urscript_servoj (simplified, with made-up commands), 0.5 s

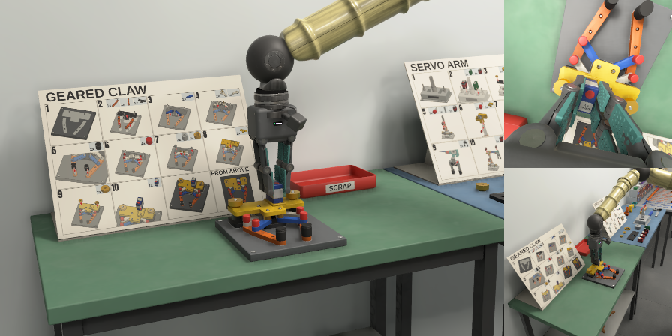R joints 111 28 53 88 -68 -65 -100, 833 -125 846, 0 0 -100, 51 86 0, 20. Torso joints 568. Base. Camera 55 869 1188, 62 -74 -24, -77 -63 -4
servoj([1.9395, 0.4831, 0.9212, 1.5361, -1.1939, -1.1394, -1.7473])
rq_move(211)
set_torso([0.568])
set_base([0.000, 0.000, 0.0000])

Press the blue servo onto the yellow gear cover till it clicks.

servoj([1.9399, 0.4863, 0.9186, 1.5426, -1.1943, -1.1360, -1.7461])
rq_move(255)
set_base([0.000, 0.000, -0.0001])
